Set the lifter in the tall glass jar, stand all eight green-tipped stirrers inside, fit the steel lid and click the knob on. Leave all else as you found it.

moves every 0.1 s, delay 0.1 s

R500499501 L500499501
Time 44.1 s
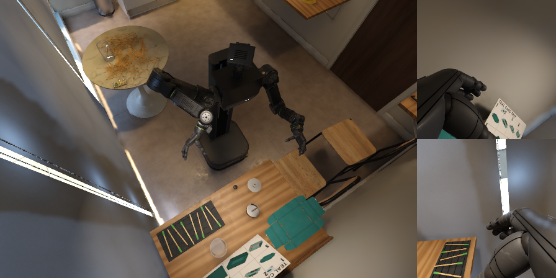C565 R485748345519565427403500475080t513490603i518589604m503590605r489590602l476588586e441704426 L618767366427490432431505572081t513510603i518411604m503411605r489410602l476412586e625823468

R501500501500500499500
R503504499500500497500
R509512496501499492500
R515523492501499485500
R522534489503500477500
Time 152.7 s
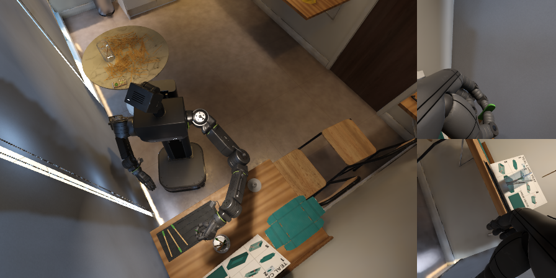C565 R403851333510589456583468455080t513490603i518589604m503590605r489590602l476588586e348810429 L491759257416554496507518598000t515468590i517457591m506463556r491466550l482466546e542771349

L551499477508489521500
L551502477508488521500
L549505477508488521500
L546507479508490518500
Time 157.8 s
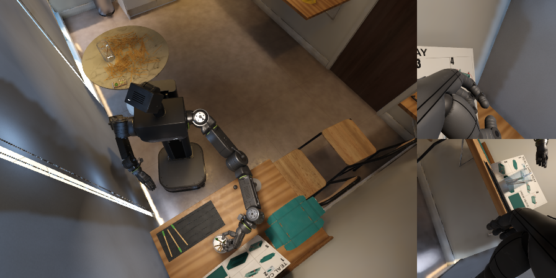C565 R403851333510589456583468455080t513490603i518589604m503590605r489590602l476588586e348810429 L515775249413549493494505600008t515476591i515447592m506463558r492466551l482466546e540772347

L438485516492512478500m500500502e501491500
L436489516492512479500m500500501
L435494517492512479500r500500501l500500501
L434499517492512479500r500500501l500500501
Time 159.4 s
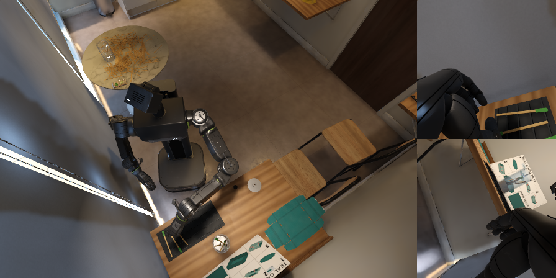C565 R403851333510589456583468455080t513490603i518589604m503590605r489590602l476588586e348810429 L455804264492599491558512581010t514477590i514444592m506463562r492467556l482467550e525774338

L491562504492512478500e482516496
L492561504492511479500e481516496
L493555504493509483500e483515497
L495547503495507487500
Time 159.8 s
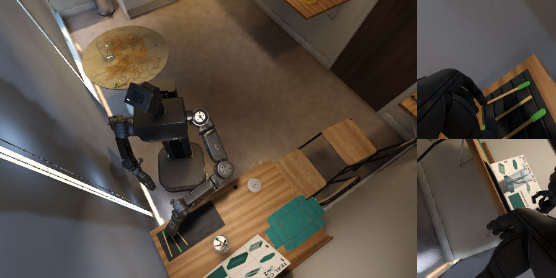C565 R403851333510589456583468455080t513490603i518589604m503590605r489590602l476588586e348810429 L453822264512598483568505573010t514477590i514444592m506463562r492467556l482467550e521778337

L497531503
L499516502
L500506502499501499500
hold
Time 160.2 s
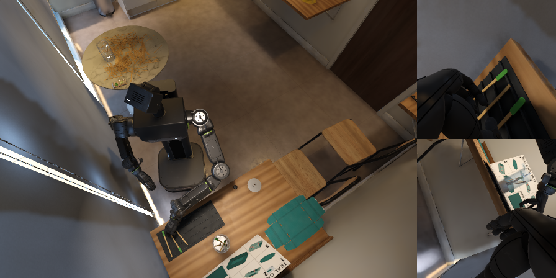C565 R403851333510589456583468455080t513490603i518589604m503590605r489590602l476588586e348810429 L452834265521595478573500569010t514477590i514444592m506463562r492467556l482467550e517781336

hold
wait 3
L501499500
hold
hold
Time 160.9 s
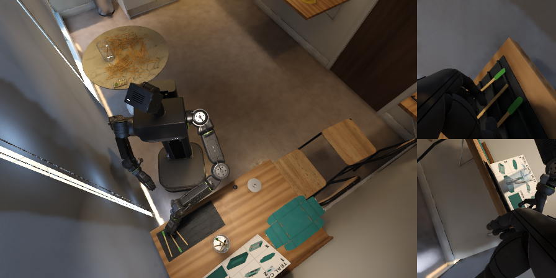C565 R403851333510589456583468455080t513490603i518589604m503590605r489590602l476588586e348810429 L452834265521595478573500568010t514477590i514444592m506463562r492467556l482467550e518782337

L501499501
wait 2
L500506501
L500512501
L499517501
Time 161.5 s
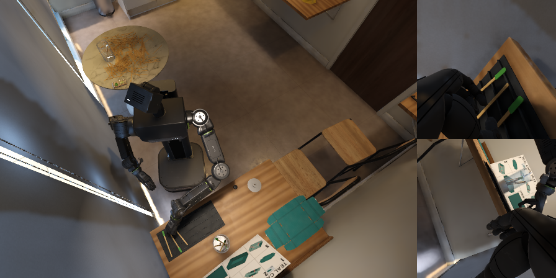C565 R403851333510589456583468455080t513490603i518589604m503590605r489590602l476588586e348810429 L452835265521595478573500569010t514477590i514444592m506463562r492467556l482467550e518782337

L500518501
L500516501
L500514502
L500512501
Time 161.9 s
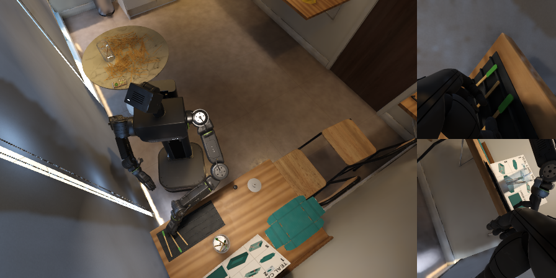C565 R403851333510589456583468455080t513490603i518589604m503590605r489590602l476588586e348810429 L452840265521595478573500569010t514477590i514444592m506463562r492467556l482467550e516785337

L501509501
L500506501
hold
hold
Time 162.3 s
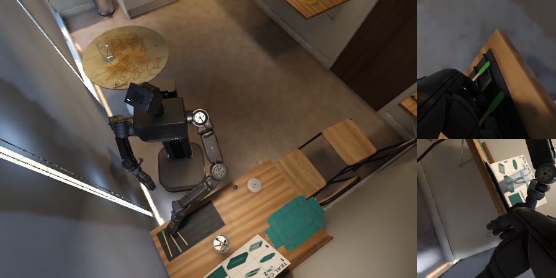C565 R403851333510589456583468455080t513490603i518589604m503590605r489590602l476588586e348810429 L452844265521595478573500569010t514477590i514444592m506463562r492467556l482467550e515786338

hold
hold
Lt500495500i501505500
hold
Li501505500
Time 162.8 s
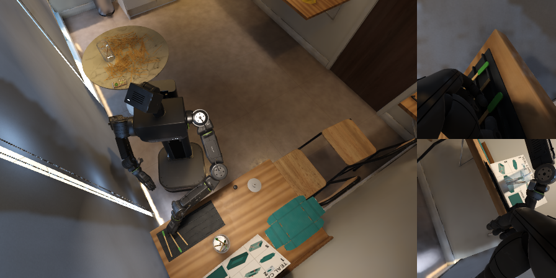C565 R403851333510589456583468455080t513490603i518589604m503590605r489590602l476588586e348810429 L452844265521595478573500568007t514474590i515446592m506463562r492467556l482467550e515787338

Li500505500
Li500505500
Lt500499500i500505500
Lt500497500i500501500
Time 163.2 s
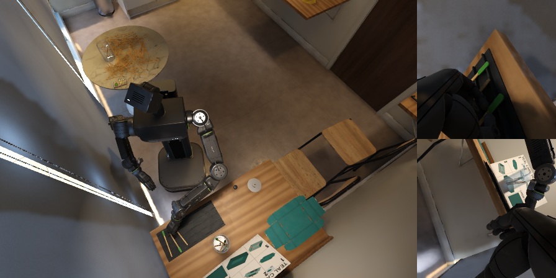C565 R403851333510589456583468455080t513490603i518589604m503590605r489590602l476588586e348810429 L452844265521595478573500568001t514472591i515452592m506463562r492467556l482467550e515787338

Lt500499499i500502499m500500499r500500499
Li500502498m500500498r500500498l500499498
Lt501498499i501504498m500500497r500500497
hold
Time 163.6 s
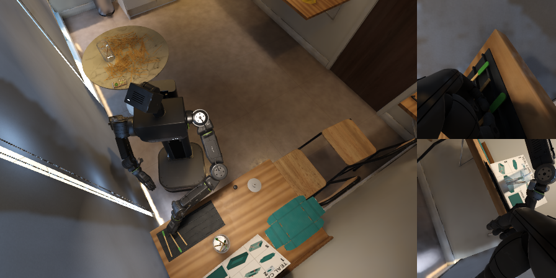C565 R403851333510589456583468455080t513490603i518589604m503590605r489590602l476588586e348810429 L452844265521595478573500568000t514471590i516454591m506463561r492467554l482467549e515786338

Lm500500497r500499498l500500498
hold
Lt500498499r500499499
Lr500499499
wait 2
L501484501501498504500
L502469500502495509500
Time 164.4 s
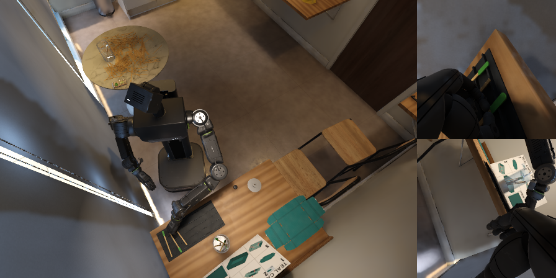C565 R403851333510589456583468455080t513490603i518589604m503590605r489590602l476588586e348810429 L452844265521595478573500568000t515470590i516455591m506463558r492465551l482467546e515786338

L507455499502492514500
L513449497503490518500
L518447496504489521500e527485507
L521447494504488523500e528485509
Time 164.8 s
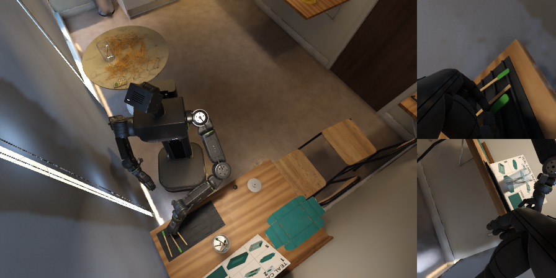C565 R403851333510589456583468455080t513490603i518589604m503590605r489590602l476588586e348810429 L453833265511598481567507574000t515470590i516455591m506463558r492465551l482467546e520784339

L523447494504488523500
L524448494504488523500
L525448494504488523500
L525449494504488523500
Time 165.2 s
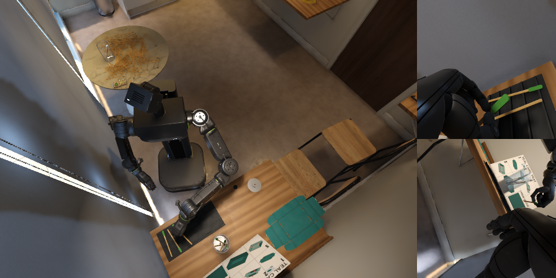C565 R403851333510589456583468455080t513490603i518589604m503590605r489590602l476588586e348810428 L459816263489598485554519582000t515470590i516455591m506463558r492465551l482467546e529779342

L525449494504488523500i500503499m500500499r500500499
L525450494504488523500
L524450494504488523500
L525451494504488523500
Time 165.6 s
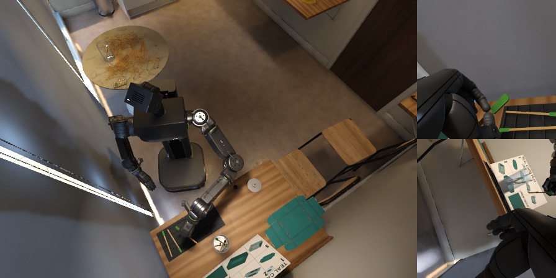C565 R403851333510589456583468455080t513490603i518589604m503590605r489590602l476588586e348810428 L466800260466593487537526589000t514470590i516455591m506463557r492465551l482467546e535777345

L526451494504488523500e514490508
L527452493504488523500
L528452493504488523500
L529453493504488523500
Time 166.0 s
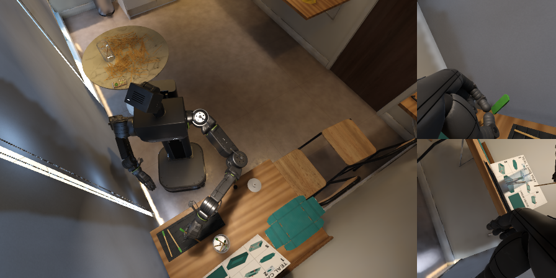C565 R403851333510589456583468455080t513490603i518589604m503590605r489590602l476588586e348810429 L474785258446583485518529594000t514470590i516456591m506463557r492465550l482467546e540774348

L531455492504488523500
L533457492504488523500
L537461491504488523500
L540465490504488523500
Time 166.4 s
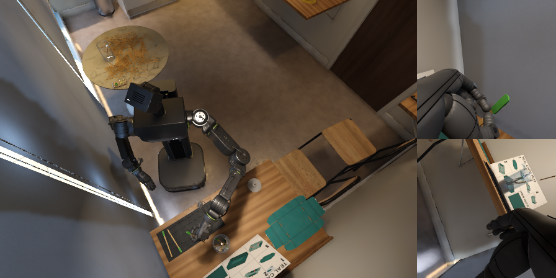C565 R403851333510589456583468455080t513490603i518589604m503590605r489590602l476588586e348810429 L484768255427566479496526597000t514470590i516456591m506463557r492465550l482467546e544772351

L544471488504488523500
L547479487504488523500
L550490486504488523500
L551500486504488523500
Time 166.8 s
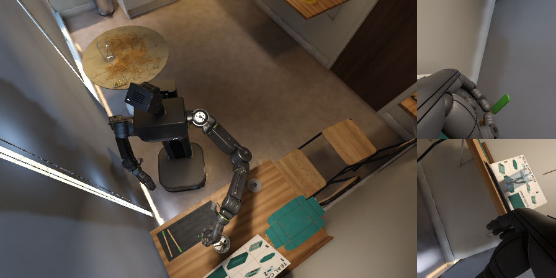C565 R403851333510589456583468455080t513490603i518589604m503590605r489590602l476588586e348810429 L496759251417549473480519596000t514470590i516456591m506463557r492465550l482467546e545772352

L551508486504487522500e503510508
L550513487504488521500e501510505
L544517489503490518500
L536519491503492514500
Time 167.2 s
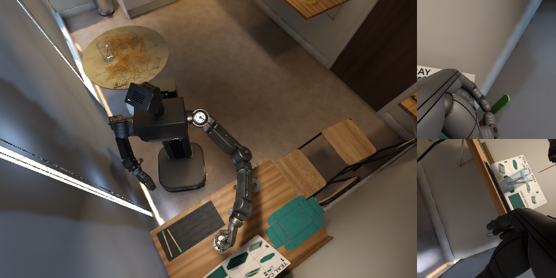C565 R403851333510589456583468455080t513490603i518589604m503590605r489590602l476588586e348810429 L512760246412530464464507593000t514470590i516456591m506463557r492465550l482467546e546775354

L523515494
L512508497501497504500
hold
L500500501
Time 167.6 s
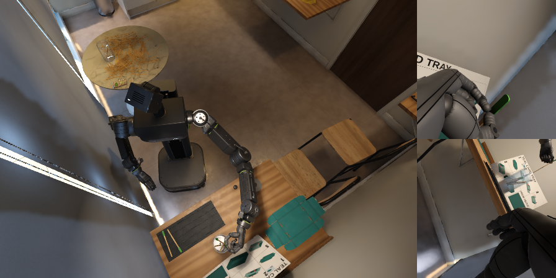C565 R403851333510589456583468455080t513490603i518589604m503590605r489590602l476588586e348810429 L521765243411519458457500590000t514470590i516456591m506463557r492465550l482467546e545778355

hold
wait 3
L499498501
L498498501
hold
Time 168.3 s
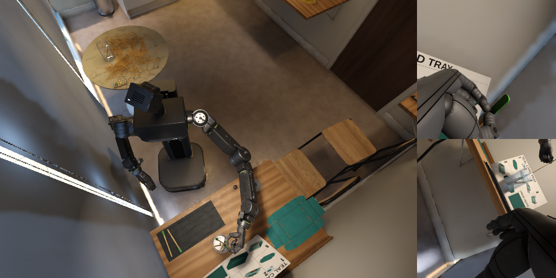C565 R403851333510589456583468455080t513490603i518589604m503590605r489590602l476588586e348810429 L521765243411519458457500590000t514470590i516456591m506463557r492465550l482467546e545778355

hold
hold
hold
L500506503503500499500
L501513504506500498500
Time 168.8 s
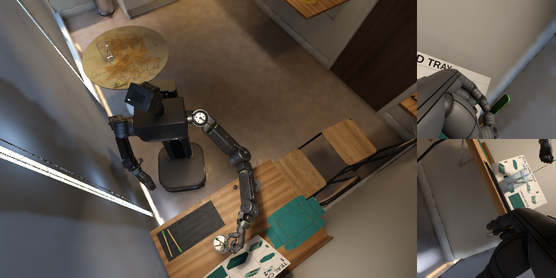C565 R403851333510589456583468455080t513490603i518589604m503590605r489590602l476588586e348810429 L521765243411519458457500590000t514470590i516456591m506463557r492465550l482467546e545778355

L501519504506500498500
L500522503
L500528502
L500534501
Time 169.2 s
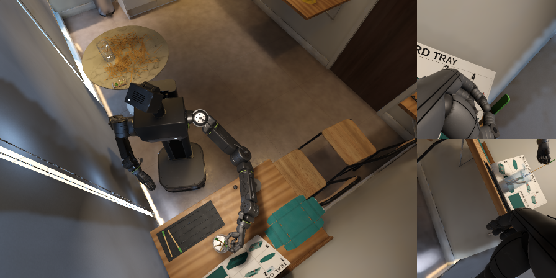C565 R403851333510589456583468455080t513490603i518589604m503590605r489590602l476588586e348810429 L521770244412523459457496590000t514470590i516456591m506463557r492465550l482467546e546778356

L501540501
L502544502
L503543503
L502539503
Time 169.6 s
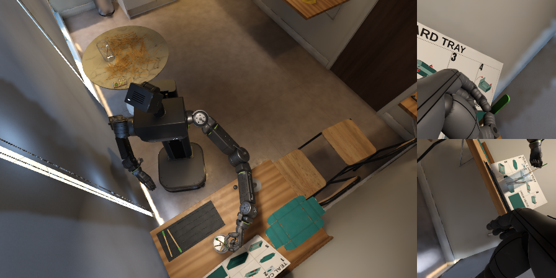C565 R403851333510589456583468455080t513490603i518589604m503590605r489590602l476588586e348810428 L522784244412523459457495590000t514470590i516456591m506463557r492465550l482467546e543786357

L502532502
L501525502
L500516501
hold
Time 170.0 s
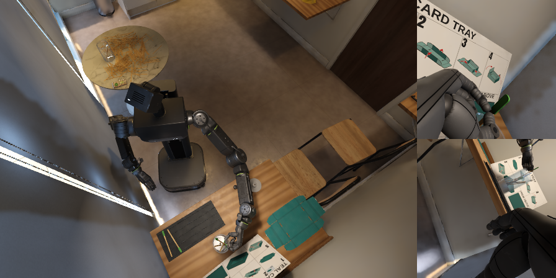C565 R403851333510589456583468455080t513490603i518589604m503590605r489590602l476588586e348810429 L522793244412523459457495590000t514470590i516456591m506463557r492465550l482467546e541789357

hold
hold
hold
Lt500499500i500502499
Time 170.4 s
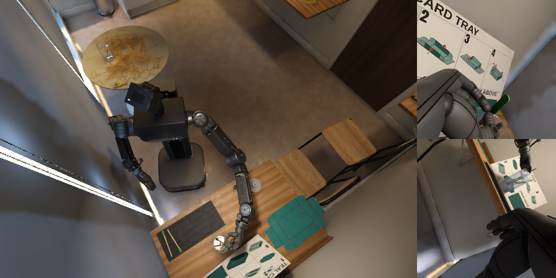C565 R403851333510589456583468455080t513490603i518589604m503590605r489590602l476588586e348810429 L523795244412523459457495590000t514470590i516456591m506463557r492465550l482467546e540790357

L499495501i500501500
L499481503499502496500t500501500i500499500e508488500
L499464505498505492500t500501500i500498500e512479498
L494451506496509486500t500503500i500497500e513472495
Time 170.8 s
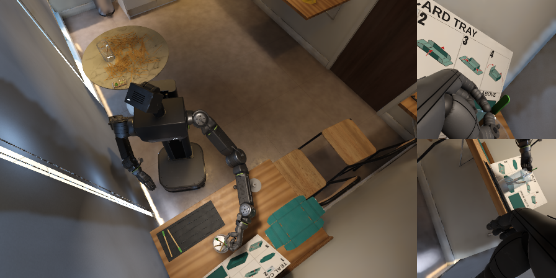C565 R403851333510589456583468455080t513490603i518589604m503590605r489590602l476588586e348810428 L522793244412525460458497591000t514471590i516455591m506463557r492465550l482467546e541790357

L487445506495511483500t500506500i499491500m500500502r500500502l500500501
L474449506495512480500t500504500m500500504
L463457507495513480500t500502500m499500504l500500502
L454466509494513479500m499500503r500500502
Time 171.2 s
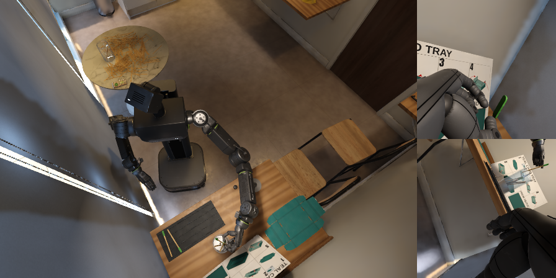C565 R403851333510589456583468455080t513490603i518589604m503590605r489590602l476588586e348810429 L518777246414539468469508595008t514475590i515447591m506464559r492465552l482467547e545781355

L448475510494513479500m500500502
L444482511494513479500r500500502l501500501
L442487511494513479500m500500501
L441491511495513480500r500501501e491486486
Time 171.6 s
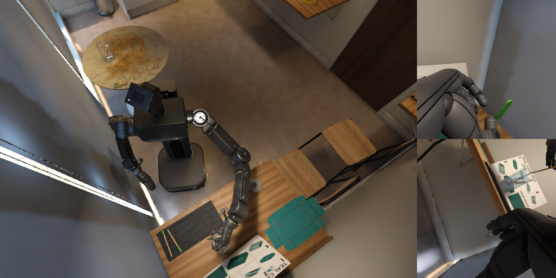C565 R403851333510589456583468455080t513490603i518589604m503590605r489590602l476588586e348810429 L502770249421557477486519597008t514475590i515446591m506464562r492465554l482467549e544775352

L441494511495513480500l500500501
L441496512494513479500r500501501
L440499512494514479500
L441503512494514479500
